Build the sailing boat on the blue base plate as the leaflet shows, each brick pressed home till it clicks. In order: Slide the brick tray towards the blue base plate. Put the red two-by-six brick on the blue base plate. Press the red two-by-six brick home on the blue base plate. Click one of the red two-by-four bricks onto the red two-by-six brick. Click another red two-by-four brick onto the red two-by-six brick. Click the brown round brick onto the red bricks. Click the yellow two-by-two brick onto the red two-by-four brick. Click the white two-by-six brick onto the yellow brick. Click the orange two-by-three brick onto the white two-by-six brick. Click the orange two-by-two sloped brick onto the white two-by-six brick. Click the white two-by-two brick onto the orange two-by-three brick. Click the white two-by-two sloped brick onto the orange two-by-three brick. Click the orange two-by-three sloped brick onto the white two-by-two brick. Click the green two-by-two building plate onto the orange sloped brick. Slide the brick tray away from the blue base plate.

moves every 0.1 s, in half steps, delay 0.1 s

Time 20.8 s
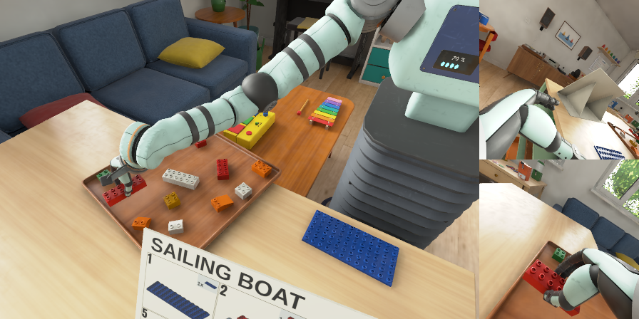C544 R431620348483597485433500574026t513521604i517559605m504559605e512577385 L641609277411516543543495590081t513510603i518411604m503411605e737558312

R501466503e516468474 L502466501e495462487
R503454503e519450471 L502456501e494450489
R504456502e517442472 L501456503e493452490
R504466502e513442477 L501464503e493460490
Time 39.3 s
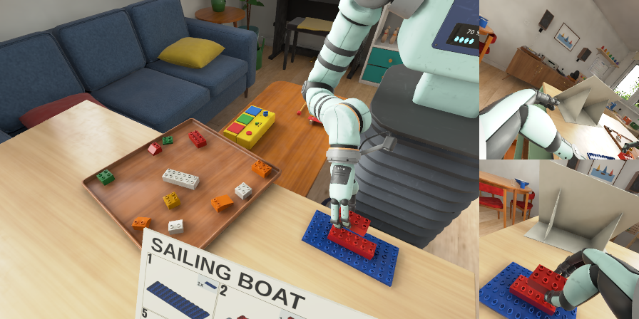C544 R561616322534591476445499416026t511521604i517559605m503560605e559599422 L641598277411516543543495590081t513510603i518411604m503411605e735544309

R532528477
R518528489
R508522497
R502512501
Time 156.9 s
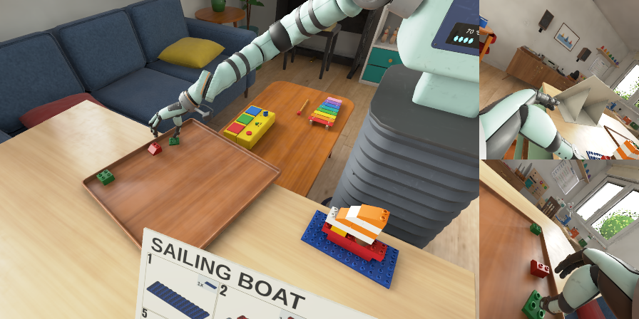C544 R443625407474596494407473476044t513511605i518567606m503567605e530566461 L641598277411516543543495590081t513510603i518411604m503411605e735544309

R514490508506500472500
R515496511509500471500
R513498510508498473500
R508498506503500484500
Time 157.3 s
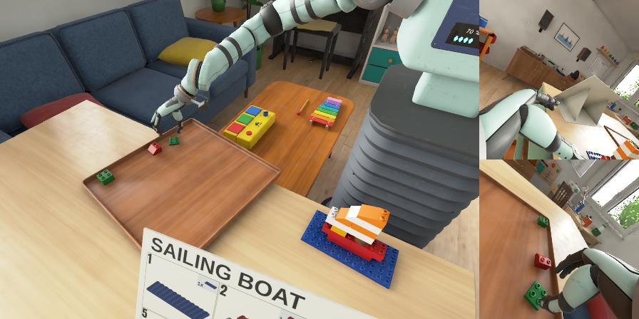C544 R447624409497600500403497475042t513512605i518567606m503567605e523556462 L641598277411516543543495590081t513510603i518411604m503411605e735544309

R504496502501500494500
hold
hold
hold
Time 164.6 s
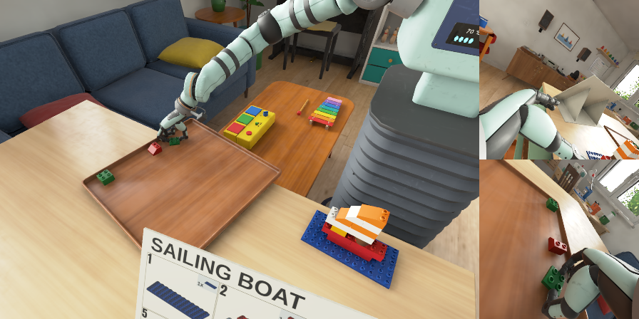C544 R447634409500600500402500480016t514518591i514558592m505537554e524563457 L641598277411516543543495590081t513510603i518411604m503411605e735544309

R501470503
R502466501
R502468501
R501472503e493478510
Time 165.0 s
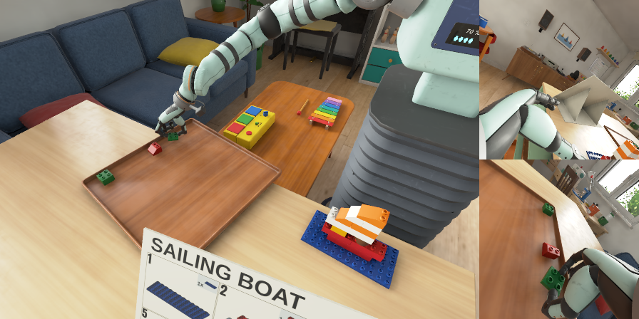C544 R447629409500600500402500480017t514519591i514558592m505538553e523559460 L641598277411516543543495590081t513510603i518411604m503411605e735544309

R500482500
R502492501
hold
hold
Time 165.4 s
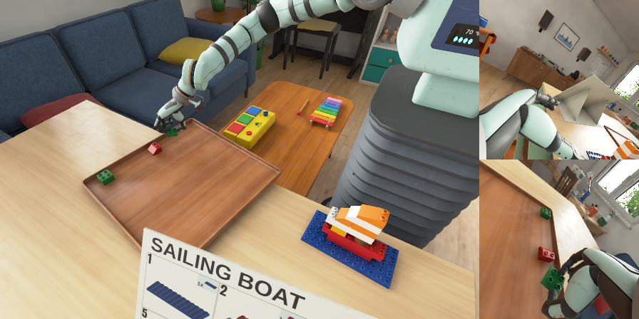C544 R447626409500600500402500480017t514519591i514558592m505538553e522557461 L641598277411516543543495590081t513510603i518411604m503411605e735544309

R526490481500496500500
R553480460498490499500
R568474447498486499500
R578472439498484499500
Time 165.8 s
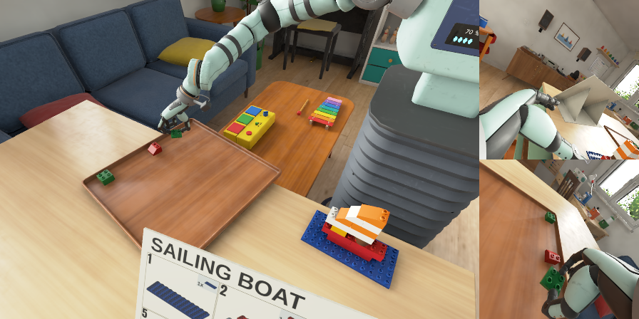C544 R455624404500600500403500476017t514519591i514558592m505538553e525557463 L641598277411516543543495590081t513510603i518411604m503411605e735544309

R582472436498484499500
R584472435499484497500
R584470435499484497500
R582470434499484497500
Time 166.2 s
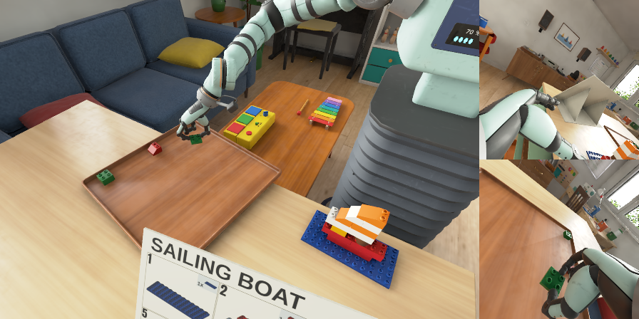C544 R473618389500600499407500464017t514519591i514558592m505538553e526558464 L641598277411516543543495590081t513510603i518411604m503411605e735544309

R582472434497484497500
R584470435497484497500
R584470435499482497500
R584472435499482497500
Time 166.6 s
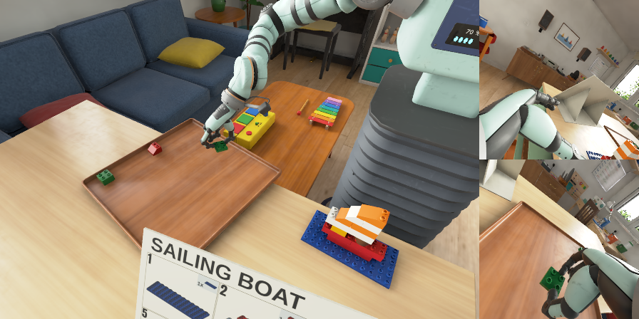C544 R491612375501600498412500453017t514519591i514558592m505538553e525563459 L641598277411516543543495590081t513510603i518411604m503411605e735544309

R582472434499484497500
R582470434499484497500
R584470435499484497500
R582470436499484497500
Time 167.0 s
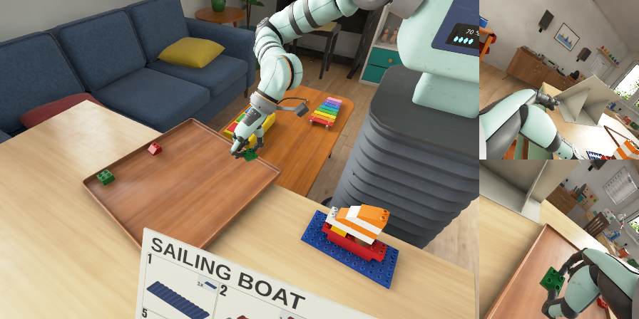C544 R510606360502600498418501443017t514519591i514558592m505538553e523571447 L641598277411516543543495590081t513510603i518411604m503411605e735544309

R582470436499482497500
R582470436499482497500
R582470436499484497500
R582470436499484497500e511534402
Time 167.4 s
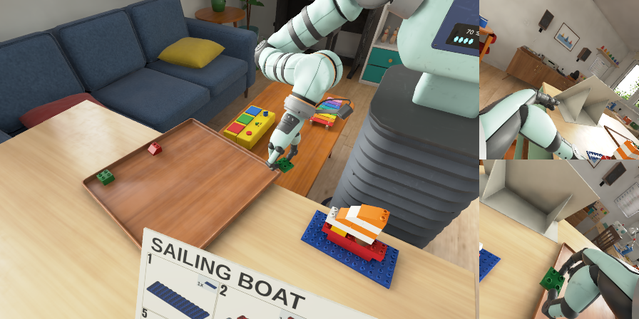C544 R531599344504600498427502431017t514519591i514558592m505538553e523581427 L641598277411516543543495590081t513510603i518411604m503411605e735544309

R583470439499484497500e519528399
R583472439499484497500
R581474438499484497500
R581478438499484497500
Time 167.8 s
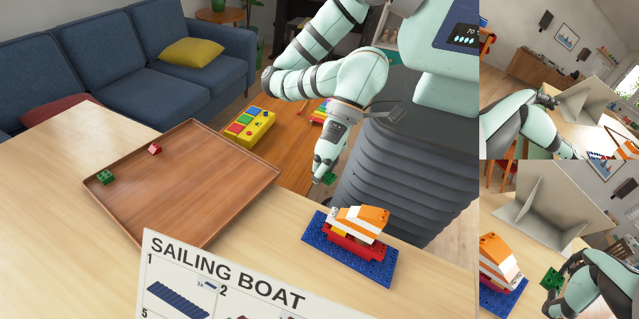C544 R547594331505600498435502424017t514519591i514558592m505538553e530587405 L641598277411516543543495590081t513510603i518411604m503411605e735544309

R575486442499486497500
R566498451499488497500
R553510460498492499500
R539520472e504494476
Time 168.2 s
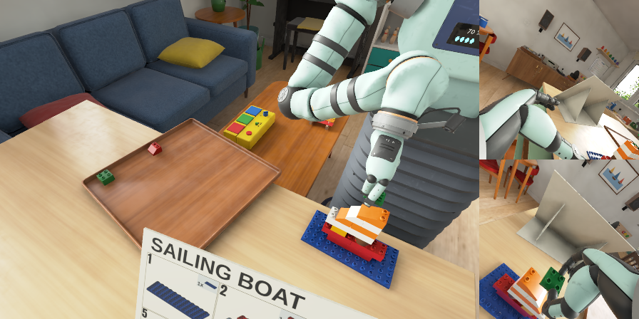C544 R564593318506600499443503418017t514519591i514558592m505538553e538588390 L641598277411515543543495590081t513510603i518411604m503411605e735544309

R522526486e493494492
R508524497
R502512501
hold
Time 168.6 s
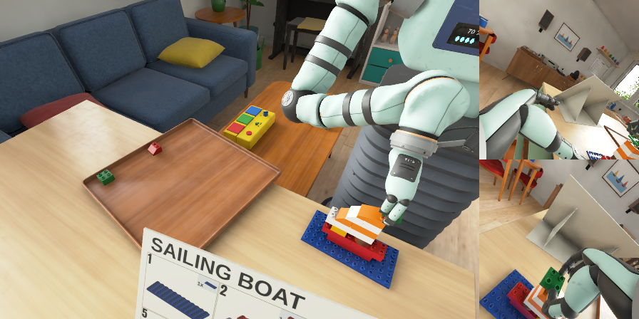C544 R567598315506600499443502418017t514519591i514558592m505538553e538587389 L641598277411516543543495590081t513510603i518411604m503411605e735544309

hold
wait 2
R498498504
R498498505
hold
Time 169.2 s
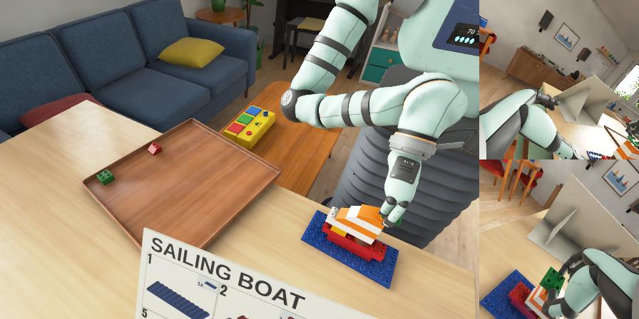C544 R567598315506600499443502418017t514519591i514558592m505538553e537587389 L641598277411516543543495590081t513510603i518411604m503411605e735544309

hold
hold
R498500504498500484500
R497502503498502471500
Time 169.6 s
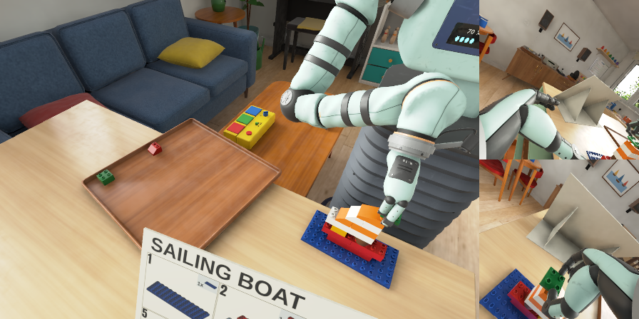C544 R567599315511599498444505418017t514519591i514558592m505538553e536587390 L641598277411515543543495590081t513510603i518411604m503411605e735544309

R497502503498502479500
R498502504499500493500
R501502503
R501502503
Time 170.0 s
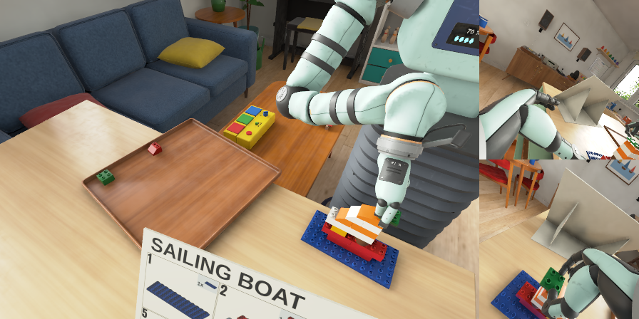C544 R567600316521598498444510418017t514519591i514558592m505538553e535587393 L641598277411516543543495590081t513510603i518411604m503411605e735544309

R499500502
R497500501
R499498502
R501498503
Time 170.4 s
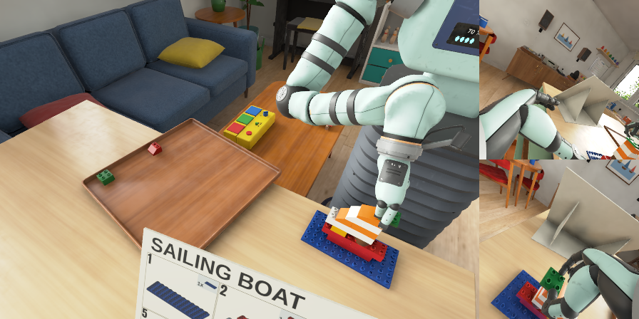C544 R567600315521598498444510418017t515519591i514558592m505538553e535587393 L641598277411516543543495590081t513510603i518411604m503411605e735544309

hold
R500498504
hold
R498498504
hold
R497498501
R499500502
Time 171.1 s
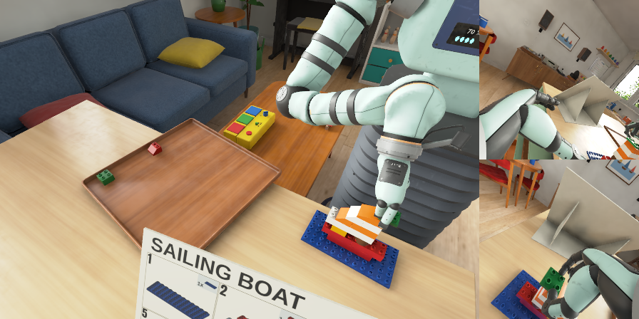C544 R567600316521598498444510418017t515519591i514558592m505538553e535587393 L641598277411516543543495590081t513510603i518411604m503411605e735544309

R501502503
R501508503
R501512503
R499512502
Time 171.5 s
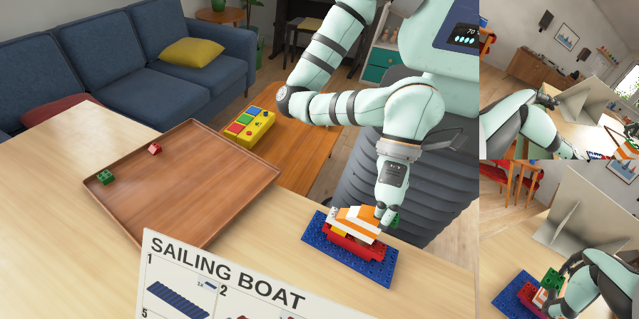C544 R567601315520598498444510418017t515519590i514558592m505538553e535587394 L641598277411516543543495590081t513510603i518411604m503411605e735544309

R499512502
R499512502
hold
hold
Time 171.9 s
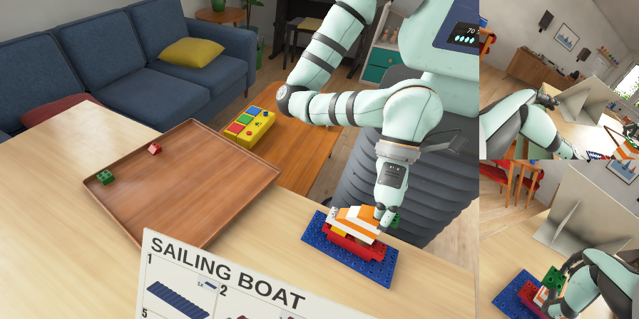C544 R567602315520598497444509418017t515519590i515558591m505538553e535587394 L641598277411515543543495590081t513510603i518411604m503411605e735544309

Rt499502500i501494498
Rt500501500i500498500
R498504504t500500499i500501501
R498500504t500499500i500502501
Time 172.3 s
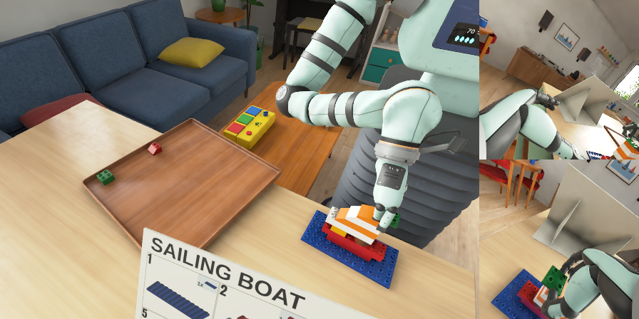C544 R567603316520598497444510418018t515518590i515559591m505538553e535587394 L641598277411516543543495590081t513510603i518411604m503411605e735544309

R499494502t500498500i500502500
R501492503t499497500i499503500
R501490503t499494500i499506500m500500502
Rt499495500m500499505
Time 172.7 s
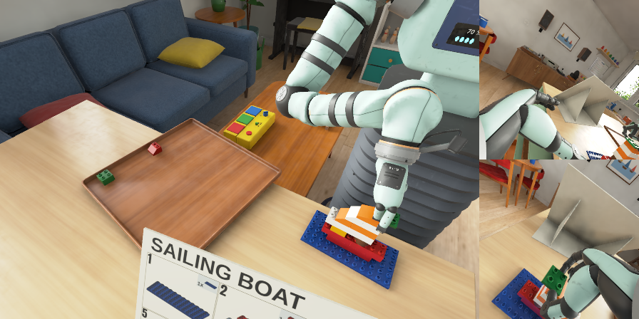C544 R567602315521598498444510418025t514514590i514564592m505538554e535587394 L641598277411516543543495590081t513510603i518411604m503411605e735544309

Rt499497500m500498506
Rm500499506
Rm500500505
R498494504t499498501i499503500
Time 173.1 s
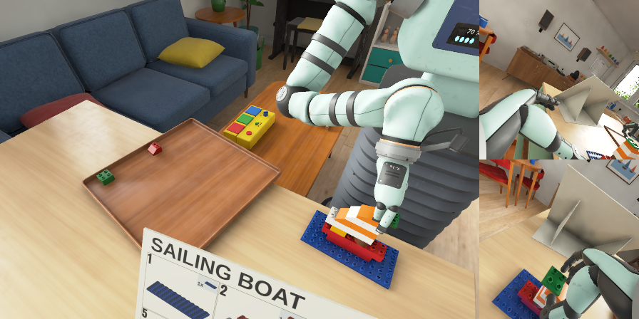C544 R567602315521598498444510418027t514512590i514566592m505536560e535587394 L641598277411516543543495590081t513510603i518411604m503411605e735544309

R496480505
R492466507m500500501
R477458522t500499500
R457458538498502499500e471488526
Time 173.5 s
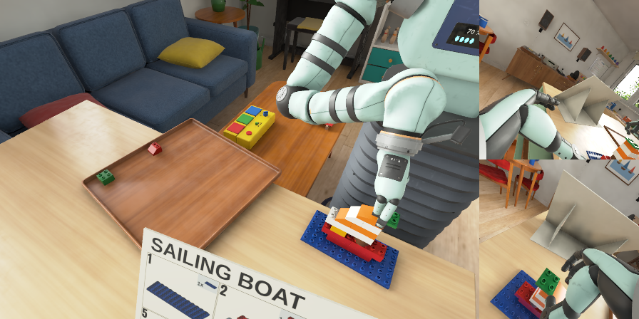C544 R565596318521598497444510418030t513510591i513569592m505536562e534587394 L641598277411515543543495590081t513510603i518411604m503411605e735544309

R437478553496504500500
R423500564496504500500
R418514570496504498500
R420520571496504498500
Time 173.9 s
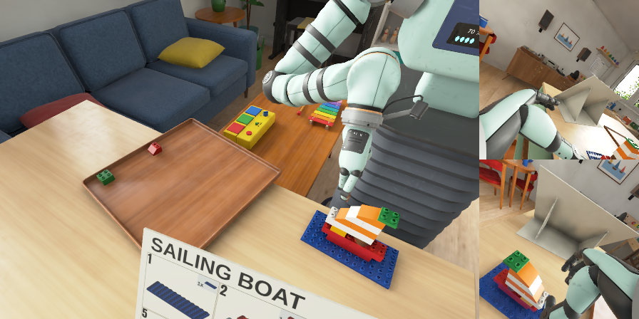C544 R549594330521597494441507419031t513510591i513569592m505536562e525583413 L641598277411516543543495590081t513510603i518411604m503411605e735544309

R425524574497504501500
R428526577497504501500
R432526581496504500500
R438526584496504500500e527462620
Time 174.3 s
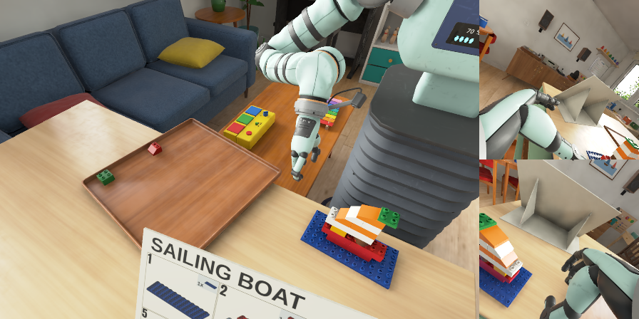C544 R531601349521597490439505421031t513510591i513569592m505536562e524575441 L641598277411516543543495590081t513510603i518411604m503411605e735544309

R443526588496504500500
R445526592496504500500
R449524593496506500500
R454524593496506500500
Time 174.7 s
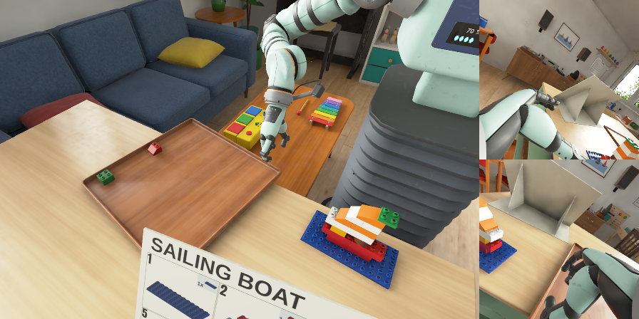C544 R520606367521597486437503423031t513510591i513569592m505536562e532564465 L641598277411516543543495590081t513510603i518411604m503411605e735544309

R458526593496504500500
R458528593497504501500e547452561
R462530584497504501500
R467532573497504501500
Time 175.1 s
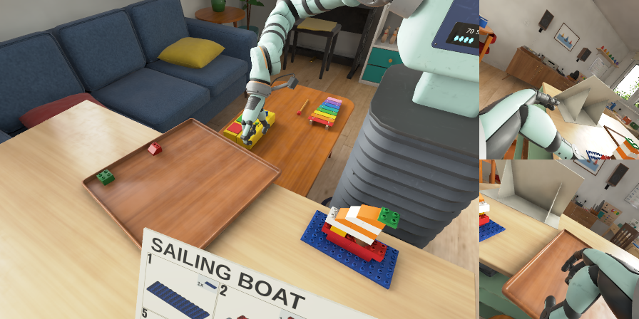C544 R510613386521596483435501424031t513510591i513569592m505536562e542553478 L641598277411516543543495590081t513510603i518411604m503411605e735544309

R475536555
R484536536
R492522518500502500500
R498506505
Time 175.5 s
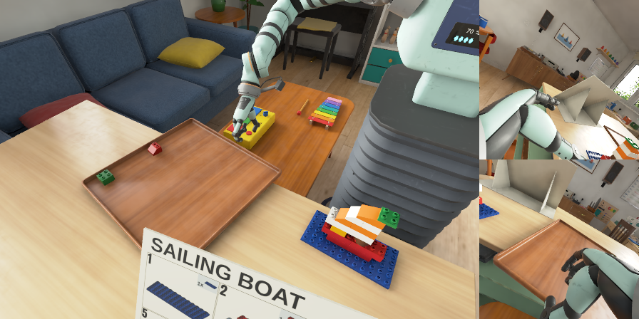C544 R506620395521596481433500425031t513510591i513569592m505536562e543550481 L641598277411516543543495590081t513510603i518411604m503411605e735544309

R500498500500500500500
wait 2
Rt500499503i500502504m500500504
Rt502494509i501509510m499501517
Rt501487512i502516512m498524537
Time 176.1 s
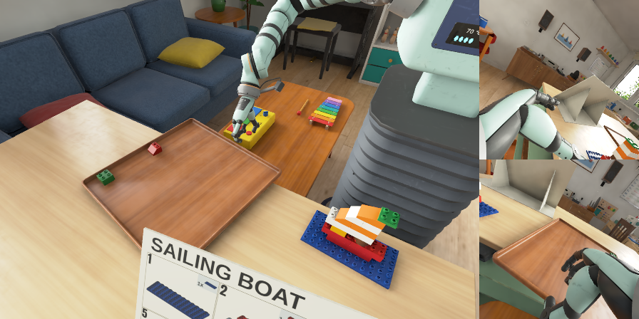C544 R506620395521596482433500425034t513508595i513573597m505536568e543550481 L641598277411516543543495590081t513510603i518411604m503411605e735544309

Rt498483509i504516508m498546538
Rt500487504i505509503m499545524
Rt499492500i503503500m500533506
Rm500516500
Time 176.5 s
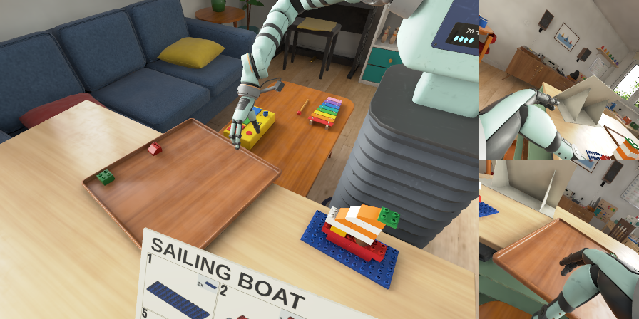C544 R506620395521596482434500425081t513491604i517589604m503582606e543550481 L641598277411516543543495590081t513510603i518411604m503411605e735544309

hold
hold
hold
R500504500t500507501i500498500m500497499
R500508500t500513501i500492500m500492499
